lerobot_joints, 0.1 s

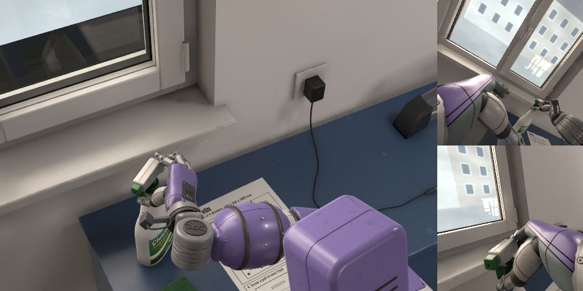R joints 118 4 -76 88 6 -99 125, 676 74 234, 75 27 -60, 57 -73 38, 74, tips 13 4 125, 23 97 127, 4 89 125, -12 93 122. L joints 43 45 54 131 93 -85 65, 405 315 297, 39 -85 -36, -92 -37 -13, 96, tips 15 12 123, 21 -106 124, 4 -106 125, -13 -107 122. Torso joints 301. Camera -171 385 1332, 59 -32 -74, -46 -89 2
{"right_j1.pos": 117.9, "right_j2.pos": 4.2, "right_j3.pos": -75.9, "right_j4.pos": 88.3, "right_j5.pos": 5.8, "right_j6.pos": -98.5, "right_j7.pos": 124.6, "right_grip.pos": 77, "right_thumb_x.pos": 12.9, "right_thumb_y.pos": 3.9, "right_thumb_z.pos": 125.0, "right_index_x.pos": 22.5, "right_index_y.pos": 97.0, "right_index_z.pos": 126.9, "right_middle_x.pos": 4.0, "right_middle_y.pos": 88.9, "right_middle_z.pos": 125.4, "right_ring_x.pos": -12.4, "right_ring_y.pos": 93.2, "right_ring_z.pos": 121.7, "left_j1.pos": 42.6, "left_j2.pos": 45.3, "left_j3.pos": 54.4, "left_j4.pos": 131.2, "left_j5.pos": 92.7, "left_j6.pos": -85.3, "left_j7.pos": 64.7, "left_grip.pos": 100, "left_thumb_x.pos": 15.0, "left_thumb_y.pos": 12.0, "left_thumb_z.pos": 123.1, "left_index_x.pos": 21.1, "left_index_y.pos": -105.6, "left_index_z.pos": 124.2, "left_middle_x.pos": 4.0, "left_middle_y.pos": -106.2, "left_middle_z.pos": 125.3, "left_ring_x.pos": -12.6, "left_ring_y.pos": -106.9, "left_ring_z.pos": 121.5, "t1.pos": 300.6}

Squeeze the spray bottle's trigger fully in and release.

{"right_j1.pos": 117.8, "right_j2.pos": 4.2, "right_j3.pos": -75.8, "right_j4.pos": 88.1, "right_j5.pos": 6.1, "right_j6.pos": -98.5, "right_j7.pos": 124.7, "right_grip.pos": 62, "right_thumb_x.pos": 18.9, "right_thumb_y.pos": 38.9, "right_thumb_z.pos": 121.0, "right_index_x.pos": 20.5, "right_index_y.pos": 80.0, "right_index_z.pos": 128.9, "right_middle_x.pos": 4.0, "right_middle_y.pos": 81.9, "right_middle_z.pos": 124.4, "right_ring_x.pos": -12.5, "right_ring_y.pos": 93.0, "right_ring_z.pos": 121.7, "left_j1.pos": 42.6, "left_j2.pos": 45.3, "left_j3.pos": 54.4, "left_j4.pos": 131.2, "left_j5.pos": 92.7, "left_j6.pos": -85.2, "left_j7.pos": 64.7, "left_grip.pos": 100, "left_thumb_x.pos": 15.0, "left_thumb_y.pos": 12.0, "left_thumb_z.pos": 123.1, "left_index_x.pos": 21.1, "left_index_y.pos": -105.6, "left_index_z.pos": 124.2, "left_middle_x.pos": 4.0, "left_middle_y.pos": -106.2, "left_middle_z.pos": 125.3, "left_ring_x.pos": -12.6, "left_ring_y.pos": -106.9, "left_ring_z.pos": 121.5, "t1.pos": 300.6}
